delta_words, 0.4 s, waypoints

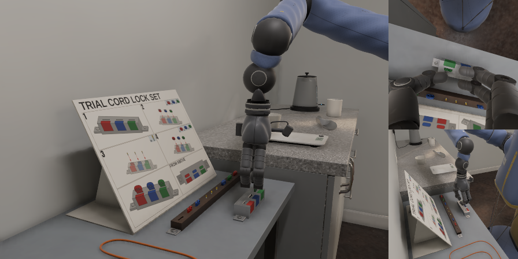R 151 286 788, -1 100 -1, -26 -1 -96, 20, tips 0 -22 158, 15 20 160, -15 20 160. Camera 334, 0 18 98, 100 -1 0

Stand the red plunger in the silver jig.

R left 72 up 2 near 43 tipnear 3 ccw 18 tipleft 3 close 8t500504499i500495500m500495500
